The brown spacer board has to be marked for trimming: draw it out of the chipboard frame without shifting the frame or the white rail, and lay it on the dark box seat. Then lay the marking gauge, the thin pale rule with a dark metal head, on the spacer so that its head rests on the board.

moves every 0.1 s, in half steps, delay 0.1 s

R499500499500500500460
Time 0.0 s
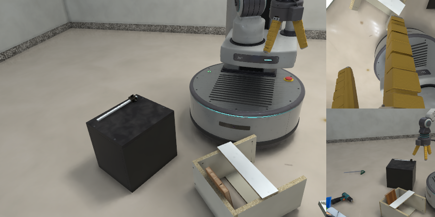C533 R589588459500600500407500538101e589493516

R490508493500498500460
R475524486500494500460
R459542474497488500500
R447556463497482500500
R438564458497478500500
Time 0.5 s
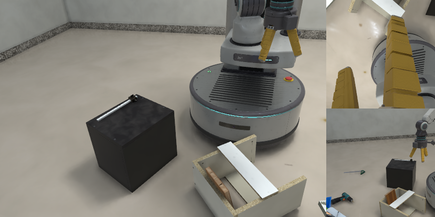C533 R583595455500600499405500531101e587495511

R432570456496476502500
R430574456496476502460
R431576457496474502460
R434578457496474502465
R435578455496474502500
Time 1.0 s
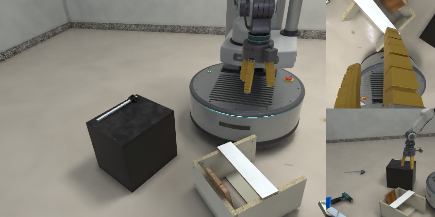C533 R565615443499600497400500509073e577507493

R434580457497474503500
R435582458497474503500
R438584461497476503500
R441584461497476503500
R443586462497476503500
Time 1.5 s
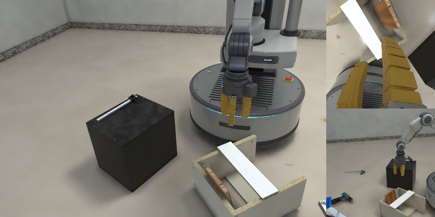C533 R548637431498600496401498485052e566527479

R444588463496478504500
R448592465496480504500
R453594469497480503500
R459594471499484501500
R463594475497488503500
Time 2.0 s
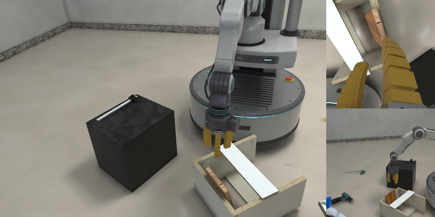C533 R534662422497600494406495466052e556553470

R473582482497492503500
R484562488499496501500
R491536492
R497516497
R499502499
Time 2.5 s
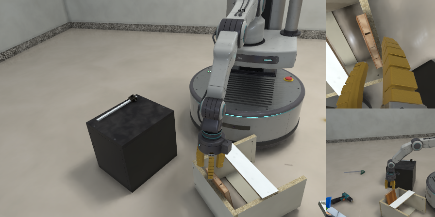C533 R529679418497600493408495461052e553577470

hold
hold
hold
R501518499
R504538496500498500497
R508550500
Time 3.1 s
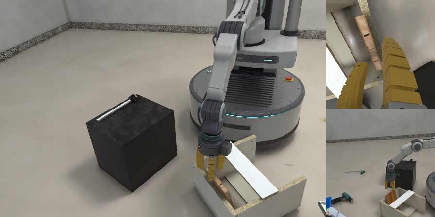C533 R529682418497600493408494461052e553579470

R509552502500500500493
R510546504501500499500
R510534504504500498489
R513518506505500497500
R517508508505500497460
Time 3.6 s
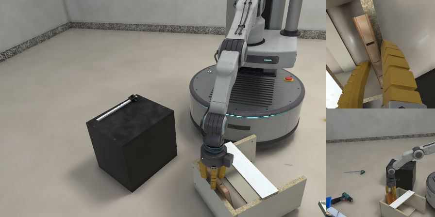C533 R532694419498600496408497460039e555595472

R514500505504500498462
R510500507504500498500
hold
R500502500
hold
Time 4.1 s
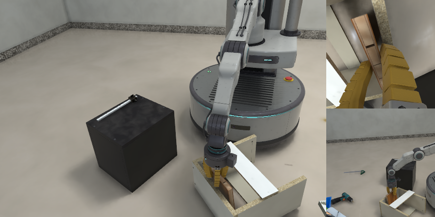C533 R535694420500600500408500460028e557597472

hold
hold
R499484499
R500460500
R501426499
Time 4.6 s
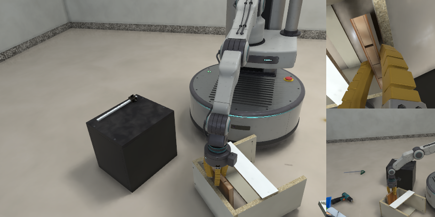C533 R535692420500600499408500460025e557595471

R504404501
R504392501500498500500
R503390503
R503394503
R503402503
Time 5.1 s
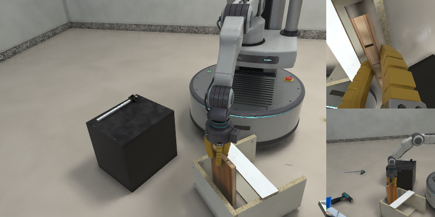C533 R536666420499600499409499459025e556565468

R503420503
R501442501
R500470500
hold
hold
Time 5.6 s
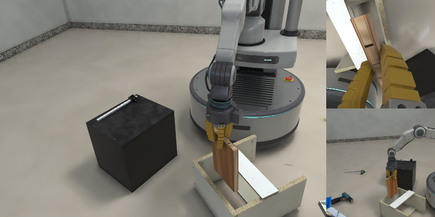C533 R536650421500600499409499459025e557550471

hold
R493480502497500500500
R483460507493498502500
R464444513486496506500
R445440523481494510500
R429440531477494514500
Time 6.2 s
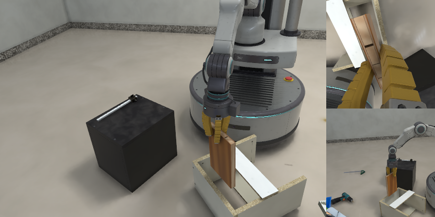C533 R532644422497600494409495458025e556542474

R420446538478496515500
R416454546478498518500
R413458549480500520500
R414464554481500521500
R414468560484500524500
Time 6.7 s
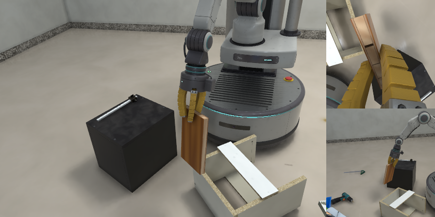C533 R511630433482595473413472459025e549525488

R416472564486500525500
R417474565487502526500
R419478570487504526500
R423482574489504528500
R425484578492504530500
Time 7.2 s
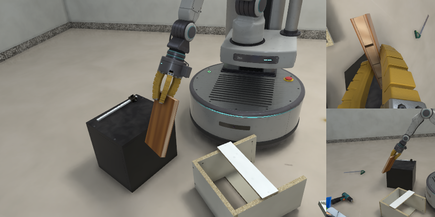C533 R489623450460583461423447465025e541519501

R428488580493506529500
R432494584496508529500
R435502587499508528500
R440512588499510528500
R445524585500510524500
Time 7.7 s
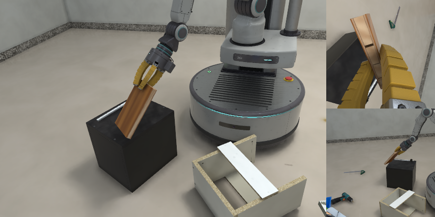C533 R470621472437567460439426472025e532520511

R456538573501510517500
R468548557501510511500
R481552536
R491548519500504503500
R499538507
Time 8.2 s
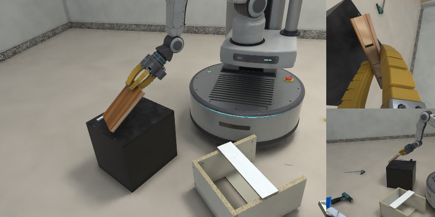C533 R460632489426558467447418476025e520533516

R504530504499502501510
R516532506496500507505
R529540510492500515515
R535552512491500519500
R532556512493500520510
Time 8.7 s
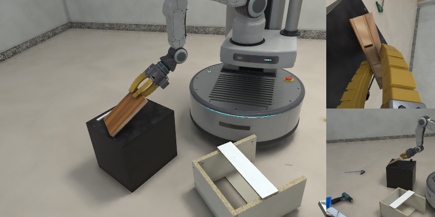C533 R463642491422552466452415479030e515544514

R528554511493500520500
R520548510491500519500
R511534512494502513500
R500520518496504507500
R486506528499506504500
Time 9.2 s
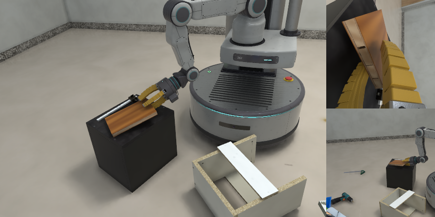C533 R469656494415536463467407486040e511568512

R479502535500508503511
R478498534500508500500
R482498529500508500525
R488498516
R496500507
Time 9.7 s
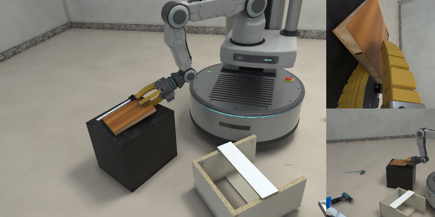C533 R465657502411534468468406489040e509571518

hold
hold
hold
hold
hold
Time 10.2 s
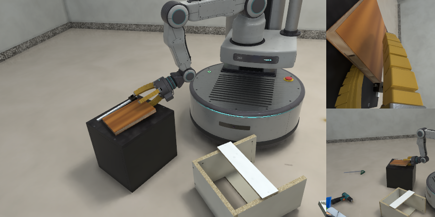C533 R464656503411534469468406489065e508571518

R500504500506500484500
R499506499511500470500
R501508501512500465500
R509510502512500463500
R516510506512500463500
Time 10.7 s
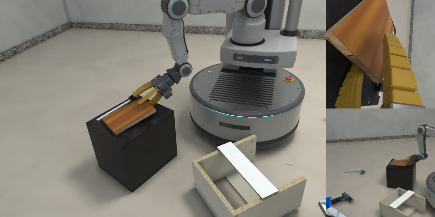C533 R464658503418550471453413483064e509561519

R520506507512500465500
R510488507514500467500
R496468504514498467489
R486464509517496469500
R484474518520492472500
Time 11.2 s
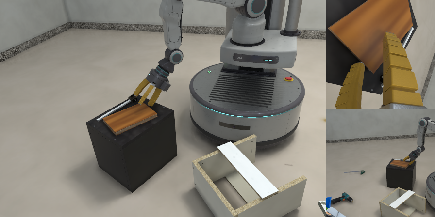C533 R466656505439576479428435474066e513544521

R482484527521488473500
R481490534520486475500
R481494536520484475500
R478498539519482476500
R478500539517482475500
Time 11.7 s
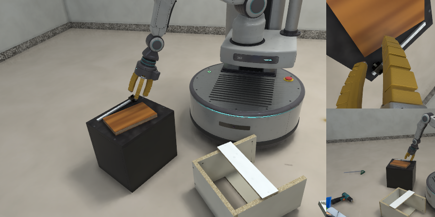C533 R461651512461592489420461455056e514537526

R480502541514482475500
R481504539514480475500
R482508538511478475500
R483514533509480475500
R485518529507482477500
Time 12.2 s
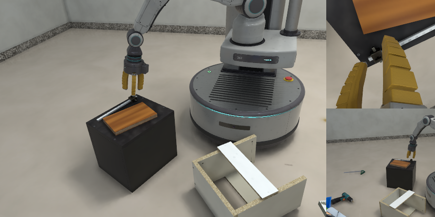C533 R455652522485599497424486437056e510544532

R490520520503484481500
R494516513504488487500
R496510507
hold
R501500499500500500500
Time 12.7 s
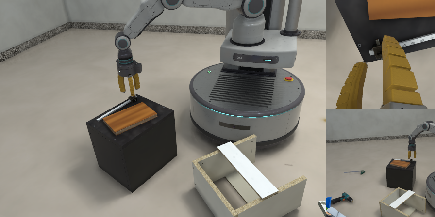C533 R452656527500600500431500427056e506557535

R501498499
hold
R500502500
R504516501
R507532501
R506542500
